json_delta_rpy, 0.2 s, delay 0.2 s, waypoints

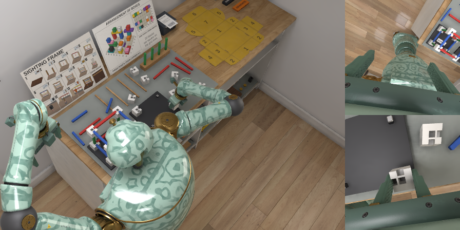R 159 -577 77, 25 -7 -97, -28 -96 0, 38. L 325 123 556, 0 0 -100, 0 -100 0, 110. Base. Camera -213 461 1612, 19 -53 -83, -89 -45 9

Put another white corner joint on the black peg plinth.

{"right": {"position": {"x": 1.2, "y": 0.1, "z": -13.3}, "grip": 0.25}, "left": {"position": {"x": -0.1, "y": 0.3, "z": 0.1}, "rotation": {"roll": 0.0, "pitch": -0.2, "yaw": 0.0}}, "base": {"forward": 0.4, "left": 0.2, "turn_left": 0.0}}
